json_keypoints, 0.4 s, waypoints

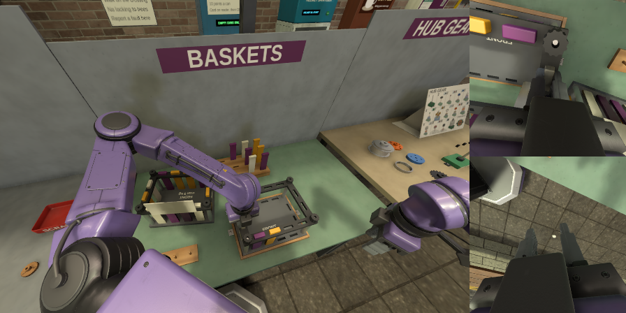R 409 -234 1051, 0 0 -100, 97 -25 0, 38. L 335 113 959, 2 -2 -100, -67 74 -3, 13. Base. Camera 123 36 1510, 63 31 -71, 45 -90 0
{"right": {"points": [409.3, -233.7, 1171.4, 380.9, -226.8, 1051.5, 437.0, -241.5, 1051.3]}, "left": {"points": [332.9, 116.2, 1079.1, 324.1, 125.5, 958.7, 346.3, 101.1, 959.7]}, "base": [0.0, 0.0, 0.000]}

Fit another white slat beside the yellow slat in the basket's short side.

{"right": {"points": [409.5, -233.6, 1171.4, 381.1, -226.6, 1051.5, 437.1, -241.3, 1051.4]}, "left": {"points": [333.1, 116.2, 1078.0, 318.6, 131.8, 957.3, 352.2, 94.8, 958.9]}}
